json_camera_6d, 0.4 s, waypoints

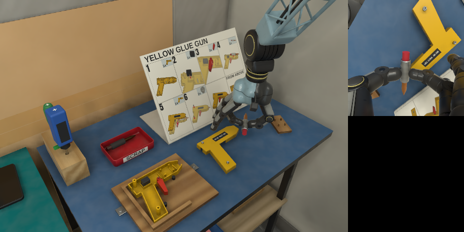R 228 29 924, -3 78 62, -97 -17 17, 12, tips 0 -20 158, 30 95 176, 0 15 160, -30 96 176. Camera 1407, -1 -80 -60
{"arm": {"position": [0.228, 0.029, 0.924], "rotation": [-0.237, 0.597, -0.767, -0.971, -0.171, 0.168], "gripper": 0.012, "thumb": [0.000, -0.020, 0.158], "index": [0.030, 0.095, 0.176], "middle": [0.000, 0.015, 0.160], "ring": [-0.030, 0.096, 0.176]}}

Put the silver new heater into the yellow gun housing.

{"arm": {"position": [0.094, 0.071, 0.858], "rotation": [-0.574, 0.500, -0.648, -0.818, -0.387, 0.426], "gripper": 0.000, "thumb": [0.000, -0.015, 0.156], "index": [0.030, 0.094, 0.176], "middle": [0.000, 0.007, 0.156], "ring": [-0.030, 0.095, 0.176]}}
